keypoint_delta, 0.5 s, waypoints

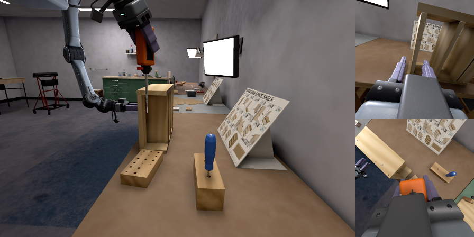R -90 -56 570, 38 83 41, 74 -1 -67, 46. L -229 229 1007, 100 1 -6, -6 0 -100, 45. Base. Camera 1227, 1 28 96, 100 -2 0

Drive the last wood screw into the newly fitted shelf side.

R485414553485499501481499529 L500500500 B500500500
